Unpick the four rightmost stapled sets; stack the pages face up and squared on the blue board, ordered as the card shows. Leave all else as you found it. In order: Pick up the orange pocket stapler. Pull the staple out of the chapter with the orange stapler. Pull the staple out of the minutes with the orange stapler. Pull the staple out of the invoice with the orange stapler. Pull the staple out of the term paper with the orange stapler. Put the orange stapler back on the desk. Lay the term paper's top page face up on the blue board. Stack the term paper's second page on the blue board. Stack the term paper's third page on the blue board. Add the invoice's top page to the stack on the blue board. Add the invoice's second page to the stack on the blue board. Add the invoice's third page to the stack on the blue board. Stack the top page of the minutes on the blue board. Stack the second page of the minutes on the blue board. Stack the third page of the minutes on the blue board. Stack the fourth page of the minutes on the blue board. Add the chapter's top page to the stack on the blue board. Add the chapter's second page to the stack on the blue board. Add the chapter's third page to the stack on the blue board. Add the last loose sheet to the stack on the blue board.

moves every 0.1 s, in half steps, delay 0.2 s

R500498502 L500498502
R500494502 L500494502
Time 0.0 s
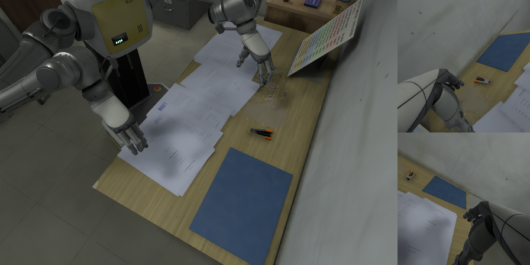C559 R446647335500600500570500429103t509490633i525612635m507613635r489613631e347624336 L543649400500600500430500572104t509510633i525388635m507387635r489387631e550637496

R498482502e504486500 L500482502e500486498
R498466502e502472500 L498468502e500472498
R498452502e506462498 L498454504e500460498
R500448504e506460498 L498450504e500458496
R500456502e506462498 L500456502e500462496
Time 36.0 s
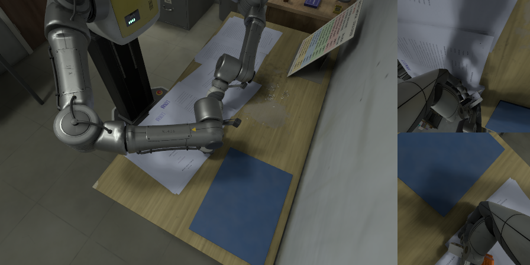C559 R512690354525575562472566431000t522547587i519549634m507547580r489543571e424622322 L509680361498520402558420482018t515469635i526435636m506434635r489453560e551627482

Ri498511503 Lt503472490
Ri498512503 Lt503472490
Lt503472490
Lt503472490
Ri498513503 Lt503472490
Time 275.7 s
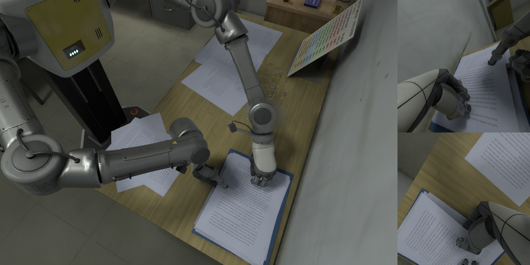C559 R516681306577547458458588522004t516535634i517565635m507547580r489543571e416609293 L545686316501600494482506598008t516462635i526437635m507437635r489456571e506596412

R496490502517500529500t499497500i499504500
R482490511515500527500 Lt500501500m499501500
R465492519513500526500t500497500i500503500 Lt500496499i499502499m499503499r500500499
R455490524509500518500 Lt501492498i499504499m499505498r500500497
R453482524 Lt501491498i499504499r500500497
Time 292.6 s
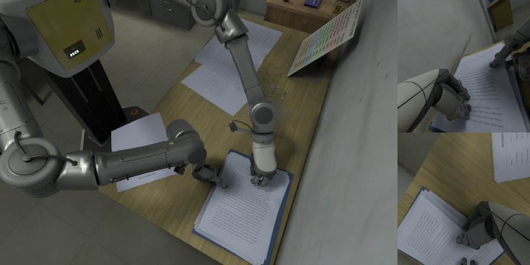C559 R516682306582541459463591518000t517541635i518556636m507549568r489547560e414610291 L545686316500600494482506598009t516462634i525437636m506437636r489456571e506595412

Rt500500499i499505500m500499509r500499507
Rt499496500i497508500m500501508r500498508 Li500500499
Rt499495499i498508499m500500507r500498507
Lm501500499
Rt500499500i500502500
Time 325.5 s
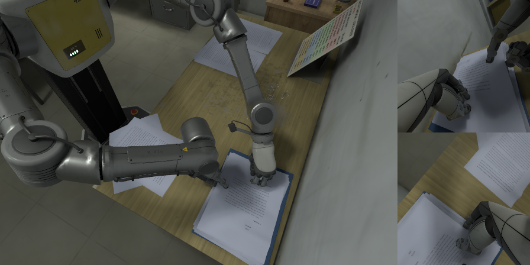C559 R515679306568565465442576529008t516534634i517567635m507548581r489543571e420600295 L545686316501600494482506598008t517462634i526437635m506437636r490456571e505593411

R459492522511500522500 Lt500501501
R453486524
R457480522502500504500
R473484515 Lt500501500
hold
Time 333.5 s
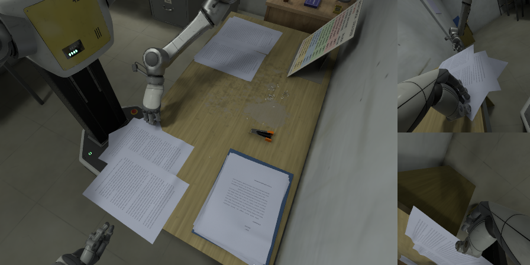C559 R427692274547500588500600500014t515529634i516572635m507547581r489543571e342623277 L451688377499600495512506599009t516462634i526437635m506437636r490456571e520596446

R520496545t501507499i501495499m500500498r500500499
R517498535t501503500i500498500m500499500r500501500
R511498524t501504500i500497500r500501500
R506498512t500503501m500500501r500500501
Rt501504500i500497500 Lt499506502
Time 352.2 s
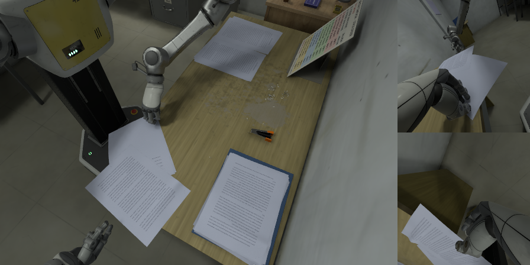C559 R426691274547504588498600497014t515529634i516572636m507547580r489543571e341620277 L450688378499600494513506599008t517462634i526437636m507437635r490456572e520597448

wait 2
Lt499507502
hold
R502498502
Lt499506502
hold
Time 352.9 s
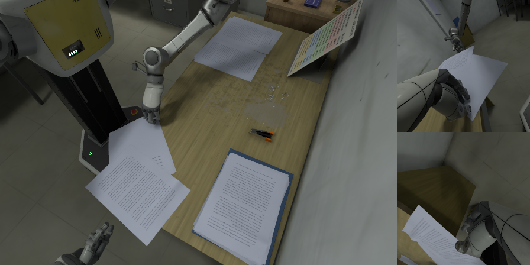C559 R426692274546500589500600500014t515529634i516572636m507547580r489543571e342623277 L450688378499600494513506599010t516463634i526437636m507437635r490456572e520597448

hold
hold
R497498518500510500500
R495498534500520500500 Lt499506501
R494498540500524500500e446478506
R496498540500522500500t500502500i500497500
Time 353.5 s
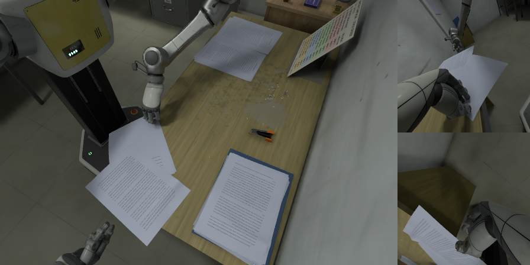C559 R427692275548500588500600500014t515529634i516572636m507547580r489543571e340623277 L450688378499600494513506599009t516463635i526437636m507437635r490456572e520597448

R508498542500516500500t500504499i500495499
R522498539t501508498i501491498m500500497r500500498
R521498531t500502500i500497500m499500500r500500501
R515498521t500502501i500497501m500500501r500500501
R506498512t500501501i500498501 Lt499505501
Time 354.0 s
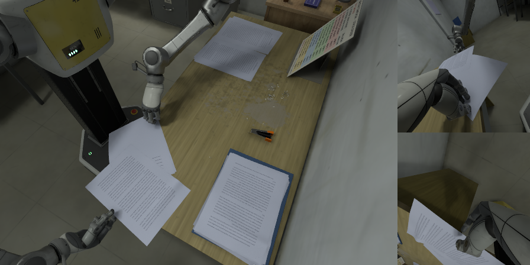C559 R429692285561500579500600500007t516533634i517567635m507547580r489543570e331619279 L450688378499600494513506599009t516462635i526437636m507437635r490456572e520597448

Rt501504500i501494500
Rt501505500i501494500
Rt501505500i501494500 Lt499507501i500498500m500498500
Rt501504500i501494499 L502506500504500500500t498511501i500495500m500495500
Rt501504500i501494499 L500506498506500498500t498513501i500494500m500494500
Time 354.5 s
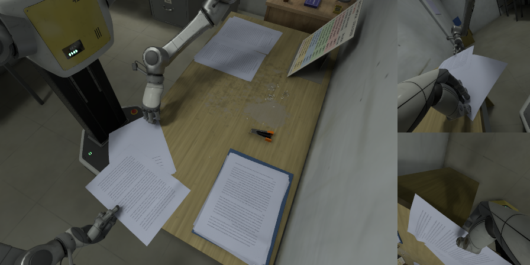C559 R431692288561500579500600500000t516537634i517561636m507547580r489543571e331620278 L450688378499600494513506599009t516462634i526437636m507437635r490456572e520597448

Rt501504500i501495499 Lt498513501
R500492502500500502500t501505500 Lt498511501
R500466504492500506500t501506500i500495499
R502440506484500513500t501505499 L504506504
R502424508482502513500t501511496i501489496m500500498r500500498 L512506498500496500500t499506501
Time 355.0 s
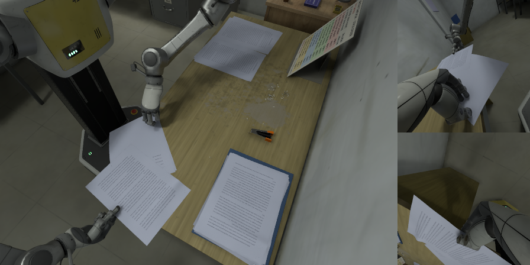C559 R431692288561500579500600500000t517541635i518557636m507547580r489543571e331619278 L450688378500600497513503599023t515470634i526431636m507431635r490456572e519595445

R504422510488502508500t502516494i503483494m500500496r500500497 L522506491t499505501
R506420510492502506500t502518493i503482493r500500497 L526506489498496500500t499503501
R506418510492502506500t502518493m500500497r500500497e494436498 L526502489498494500500t500500499i500501500m500501500
R506414510490502508500t502519493m500500497r500500497 L518488493t501492498i500504499m500503499r500500499
R506408512492502508500t502519493m500500497r500500497 L512468496t501486497i499506498m500505498r500500497e502464506
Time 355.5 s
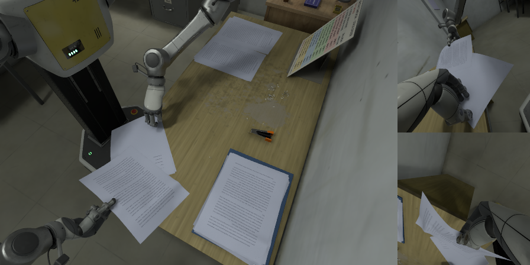C559 R432675289562514577491599489000t517540635i518556636m507547577r489543569e328602277 L453688376500600498511502599027t514474635i526431636m507431635r490456572e519594445

R507406514492502508500t502519494m500500497r500501497 L522456495t502481495i499508497m500507497e500446512
R507400514490502506500t502519494m500500497r500501497 L540456490t501484495i499507498m500507497r500500497e501440524
R513398514490504508500t502519494m500500497r500501497 L552460488t499507503i501496502m500497502r500500502e499442528
R521398513490508508500t502519493m500500497r500501497 L556462488t498509505i501495503m500496503
R537402513492516508500t502519493m500501497 L555462486t498506502i500497501m500499501
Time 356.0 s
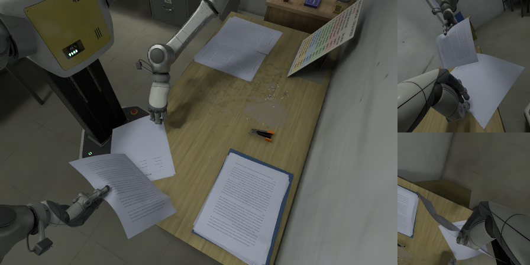C559 R434652291563525573483597481000t517541635i518556636m507547572r489544564e325586279 L459681374500600497509503600000t518455630i525440633m507439632r490456568e519584448

R551410514494524506500t502519493r500501499 L553462486t500491497i499506498m500506498r500500497
R564428511496532504500t502519493m500501498r500501499 L555464486t500499500i500501500m500499500r500500501
R572446509498536504500t502519493m500501499 L558470488500498500500t500497500i500501500m500499500r500500501
R574460509498538502500t502519493 L561476486t499505502i501497501m500498502
R574466507498538502500t502519493 L561480486498496500500t499501500i500499500m500500501
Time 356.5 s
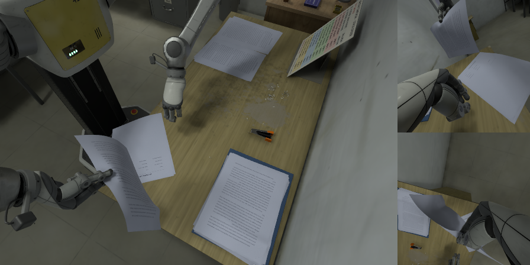C559 R445629293573534559473594478000t517541635i518556636m507548568r489546560e329578278 L474672370500600497509503600004t517459632i525439634m507438634r490457569e518571455

R574470509498540500500t502519493e570490487 L563486486498494500500t500493498i500504499m500504499r500500498
R576474509500540498500t502519493e576484491 L563494486500494500500t500499500i500499500m500501500r500500501
R580480511500540496500t502519494e582486493 L563498484500492500500t500495499i500501500m500502499r500500499
R584488511500540496500t502519494 L563500484498492498500t499505502i500498501m500498501r500500501
R587496513498538494500t502519493 L563500486498492498500
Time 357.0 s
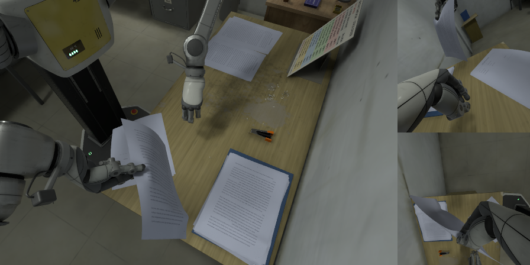C559 R465621294588536531466593488000t517540635i518555636m507549568r489546560e345575275 L490668365499600497505503600002t517457633i525439634m507439634r490456570e517565458

R591504514498538492500t502519493 L563500486498492500500
R593514516498538488500t502519493 L563500486498494500500
R593524516497538486500t502519493 L563502484498494498500
R595534516497536482500t502519493 L563502484498492498500
R597542518495536480500t502519493 L561500484500492498500
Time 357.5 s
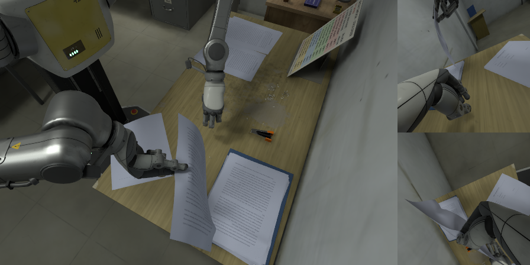C559 R489620295595530499470595498000t517540635i518556636m507549568r489546560e369573275 L507668361500600496499504600009t516462635i525437635m507437635r490456571e517566457

R597548520495534480500t502519493 L563500486500492500500
R597548520495534480500t502519494 L563500484498492500500
R597550518495534480500t502519494 L561500484498494498500
R591554518497532480500t502519493 L561500484498494498500
R551574516498522488500t502519493e578558541 L561500484498492498500
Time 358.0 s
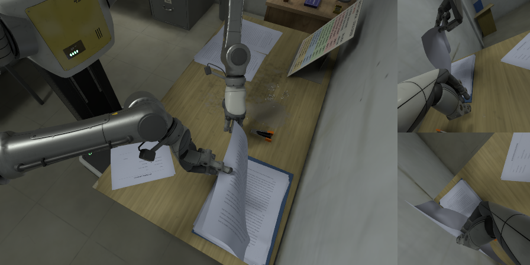C559 R515630298594513469487599502000t517540635i518555636m507549568r489546560e398579282 L524669356500600496492504600009t516462635i525437635m507437635r490456571e517567453

R506592510t502519493e535556519 L561500484500492498500
R480600507500502502500t502519493e510560504 L561498484500492498500
R472600507504500504500t502519493e504562504 L559498482498492498500
R472598511506500510500t502519493e504550504 L561502484498492498500
R474594513507500514500t502519494 L559502486498494498500e497526462
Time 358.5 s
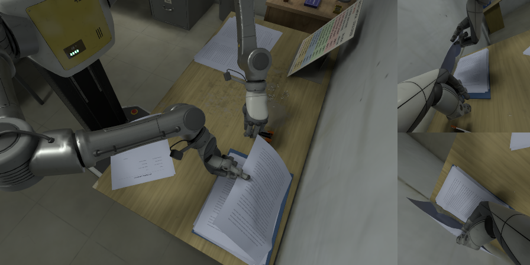C559 R526650300589504454496600502000t517540635i518556636m507549568r489546560e414593289 L541669351500600495486505599009t516462635i525437635m507437635r490456571e516568446

R472584513509500518500t502519494 L538498491500496500500e497522474
R472568513511500522500t502519493 Le500512488
R470554513513498526500t502519493
R472536513513498528500t502519493 L494498494
R476520511513500528500t502519493 L486498459
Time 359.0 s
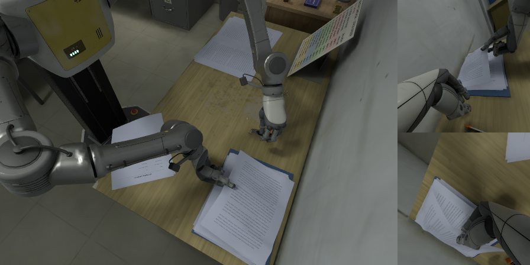C559 R520674303587519455483598509000t517540635i518556636m507549568r489546560e414603290 L553670348500600495482505598009t516462635i525437635m507437635r490456571e516572441

R480510509513500524500t502519493 L477500425
R486504503509500514500t502519493 L480498439
R492500500t502519494
Rt502519494
Rt502519493
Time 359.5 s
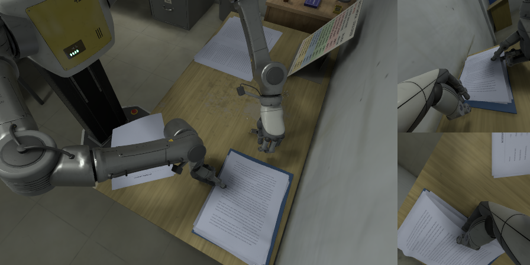C559 R514681306581541459464591519000t517540635i518555636m507549568r489546560e415603291 L550670337500600495482505598009t516462635i525437635m507437635r490456571e513573431

Rt502519493 L498500502
Rt502519493
R498498498t502519493
R496498498t502519493
Rt502519493 L498498502
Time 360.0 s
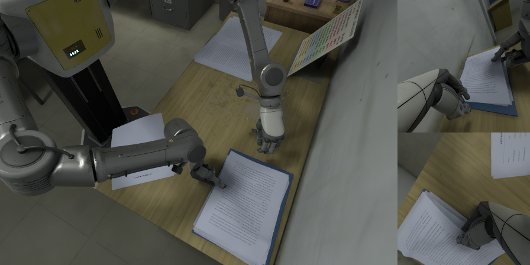C559 R514681306581541459463591519000t517540635i518556636m507549568r489546560e415603291 L550670337501600494482506598009t516462635i525437635m507437635r490456571e513573431

Rt502519494
Rt502519494
Rt502519493
Rt502519493
Rt502519493
Rt502519493
Rt502519493
Rt502519493 L498498500
Rt502519494 L493500472
Rt502519494 L483502435
Rt502519493 L475508411
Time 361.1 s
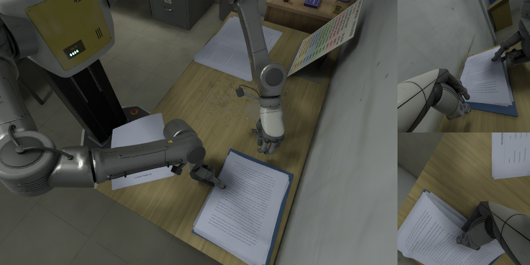C559 R514681305581541459463591519000t517540635i518555636m507549568r489546560e415603290 L550670337501600494482506598009t516462635i525437635m507437635r490456571e513574431

Rt502519493 L474516407
Rt502519493 L479542433
Rt502519493 L487572466
Rt502519493 L496572492
Rt502519493 L498548502
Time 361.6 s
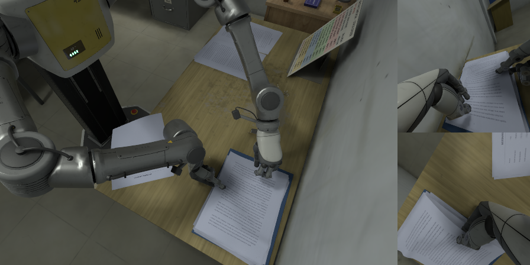C559 R514681305581541459464591519000t517540635i518555636m507549568r489546560e415603290 L545675317500600495482505598009t516462635i525437635m507437635r490456571e505582412

Rt502519494 L500520504
Rt502519494 L498508504
Rt502516495i502487495m500499502r500500502
Rt501507497i501497498m500499506r500499506
Rt500499499i500506500m500499511
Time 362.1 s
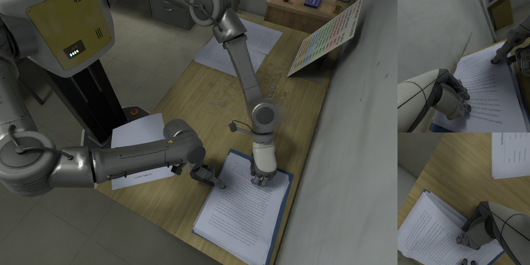C559 R514681305581541459463591519000t517540635i518556636m507549568r489546560e415603290 L545686316501600495482506598009t516462635i525437635m507437635r490456571e504593410

Rt499496499i499508500m500499510r500497508
Rt499495500i498508500r500498506
Ri499504500
Rt500499500
Lt500501499
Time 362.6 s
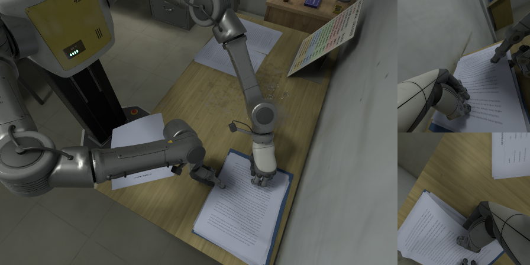C559 R514681305581541459463591519001t516538634i517563635m507547580r489543570e415603290 L545686316501600494482506598009t516462635i525437635m507437635r490456571e505593410

R502494500504500510500t500498500i500502500
R506488498511500524500t500499500i500501500
R508484498515500531500t499496500i499504500 Lt500502500
R506486500517500533500t500499500i500501500 Lt500498499i500502499m500502499
R500488502517500533500t499496500i499504500 Lt500493498i500504499m500504498r500500498
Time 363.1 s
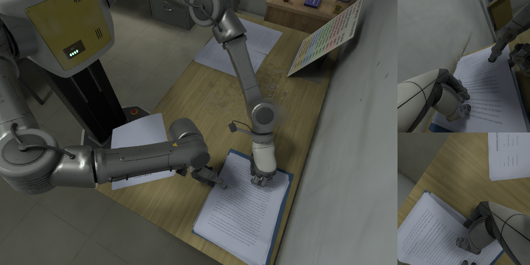C559 R514680305576552461454586523004t516536634i517565635m507547580r489543571e416603291 L545686316501600494482506598009t516462633i525437635m507437635r490456571e505593410

R494490504515500531500t500499500i500501500 Lt501487496i499506498m500506497r500500497
R478492513513500528500t500496500i500504500 Lt501486496i499506498m499506498r500500497
R461492522511500524500i500504500 Lt500492498i499503499m499503499r500500497
R453486524507500516500 Lt498510504i501495502m500494503r500500499
R453480524 Li501495502r500500504
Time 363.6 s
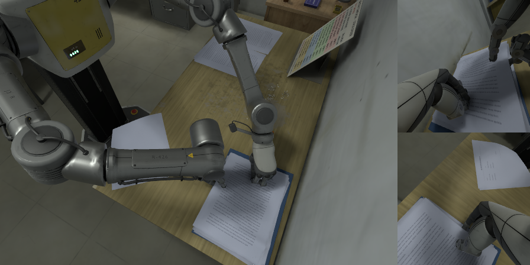C559 R511679307558576470432565534011t515531634i517570635m507547580r489543571e422603297 L545686316501600494482506598000t518452631i525441634m506443633r490456568e505593410

R467484517t500499500 Li501495502
R484492507 Li501496501
Lt499504500
hold
Lt499504501i500499500
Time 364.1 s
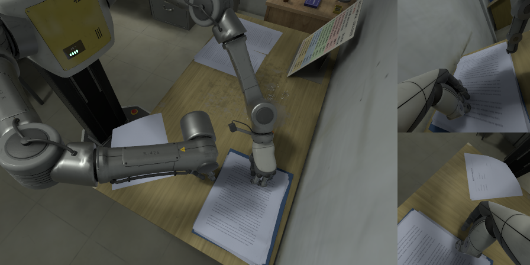C559 R503676311555579472429562535014t515529634i517572635m507547580r489543571e419601293 L545686316501600494482506598008t517461634i526436636m507437635r490456571e505593410

hold
R498496502 Li500499500
R498496504
Li500501500
hold
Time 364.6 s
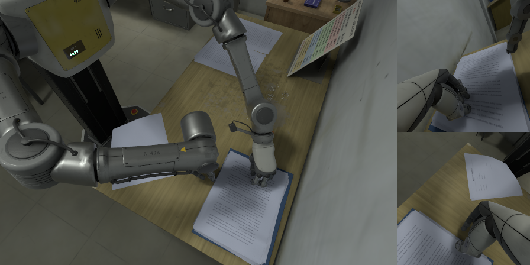C559 R503676311555579472429561535014t515529634i517572635m507547580r489543571e419601293 L545686316501600494482506598010t516462634i526435636m507437635r490456571e505593410

R500498502
hold
R492498498500498500500 L498494502
R474498491500488498500 L498474502
R455496484500478498500 L493460516t499504500i500498500m500497500
R445496482502472498500 L476466557t499505500i500495500m500494500
R447496482502472498500 L458480592t499507500i500492500m500491500
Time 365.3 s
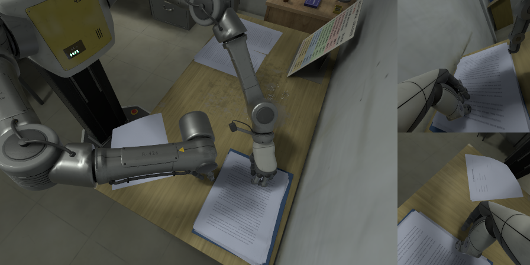C559 R502676310556579474428562533014t515529634i517572635m507547580r489543571e417600292 L545684316501600494482506598011t516464635i526436636m507437635r490456571e505591410

R449498482500474498500 L450486608t499508500i500490500m500490500
R451496482500474498500 L448490606t499509499i500489500m500490500
R451498480500472498500 L438492601500502502500t499507499i500492500m500492500
R451498480500472498500 L423494587502504502500
R449498480500474498500 L409498568502506502500
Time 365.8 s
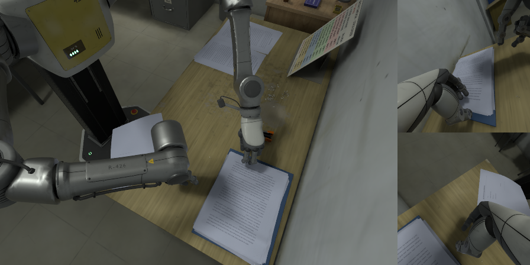C559 R489675306562577489424563515014t515529634i517572635m507547580r489543571e402599282 L535679336502600494481506598034t514474635i526424636m507424635r490456571e515579435

R449498480500474498500 L396504544504510502500
R451500480500472498500 L387508520504512502500
R451498480502472500500 L384508503504512502500
R451498480502472500500 L382510493504512502500e492504456
R451498482500474498500 L383508489504512502500e490504448
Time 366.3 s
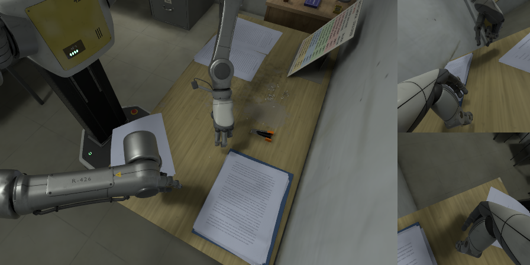C559 R476675301565576504424565495014t515529634i517572635m507547580r489543571e387597276 L512678351502600495487505599042t514478634i526420636m507419635r490456571e519577449

R453498482500474498500 L383508487502514502500e488508442
R453496482500474498500 L383508489502514502500
R451498482500472498500 L385508488502512500500
R451498482500472496500 L385510488502512500500
R451498478502474496500 L385510488502512500500
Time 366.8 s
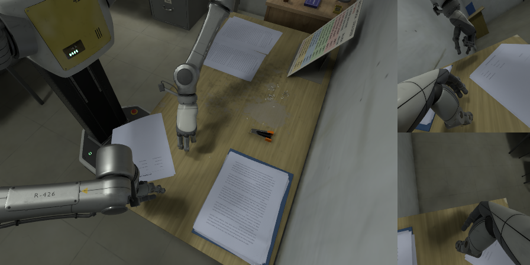C559 R464675296563575521429566478014t515529634i517572635m507547580r489543571e372595273 L481681348500600497499503600042t514478634i526420636m507419635r490456571e516579437

R449498476504474496500 L394514490502512502500e471518429
R451500474506476492500 L424532495502508502500e478536447
R451504474508476490500 L458542498e489550470
R455508474512478490500 L484528501500502500500e496536488
R459506472514482487500e446502504 L496508498498498500500e496512492
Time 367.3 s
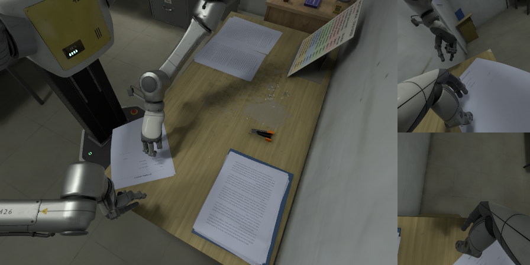C559 R450675291560571537439570463014t515529634i517572635m507547580r489543571e356593272 L454686345500600500508500600042t514478634i526420636m507419635r490456571e510585420

R459508468517484485500 L500506488500488500500i500499500e491506482
R461510468517486483500 L501506474502476500500e483512471
R463512467517486483500 L501506464500472500500i500498500e481514467
R465512469517486483500 L501504464500470500500e479512465
R467510469517488483500 L501504464500470500500i500497501m501498501
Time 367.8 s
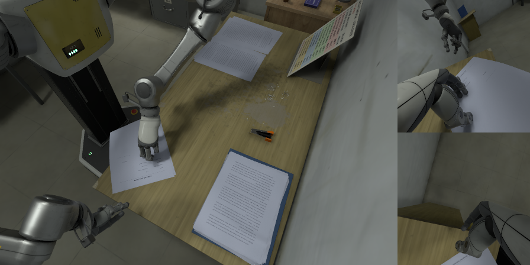C559 R440677284559558556454581464014t515529634i517572635m507547580r489543571e341594274 L452689342500600499500501600042t514479634i526422635m506421635r490456571e508589416

R467512471517488483500 L501506466500470498500i500496501
R467512471517488483500 L501504466500470498500t500499501
R471514475517488483500 L501506466500470500500
R477520483519486483500 L503506464500470500500m500498501
R488524490519486483500 L501506466500470498500i500496501e470512461
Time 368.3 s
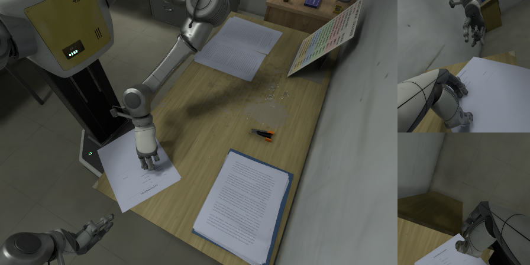C559 R431679276559539570470592473014t515529634i517572635m507547580r489543571e333601275 L452689332500600499474501597042t514479634i526421635m507420635r490456571e502591407

R496530498517488483500 L501506466500470498500e466510459
R500532502517488483500 L501506464500470500500i500496500
R502532504517488483500 L501506464500470500500
R502532504517486485500 L501506466500470500500t500501499
R502532504517486485500 L501506466500470498500
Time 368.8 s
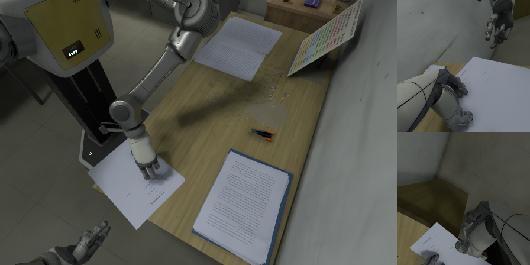C559 R427685273554518582487598487014t515529634i517572635m507547580r489543571e335613276 L452688322500600500450500587042t514478635i525420636m507420635r490456571e495593398

R502528504515488485500 L499506470500474498500
R500516504 L499506484500484500500
L502500496e490498490
R500496502500500500500 L502480504
L502466502
